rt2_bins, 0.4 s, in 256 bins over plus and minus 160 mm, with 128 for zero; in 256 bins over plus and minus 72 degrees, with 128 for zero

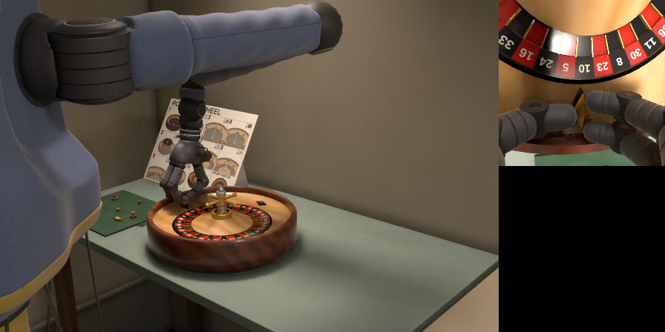R 675 -171 75, -16 9 -98, -83 52 18, 6, tips 0 -17 158, 15 12 161, -15 13 161. Base. Camera -903 -731 716, 93 22 -31, 22 -98 -3

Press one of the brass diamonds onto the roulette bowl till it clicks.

0 128 128 122 128 128 128 247 128 126 128 128 130 129 128 130 129 128 128 128
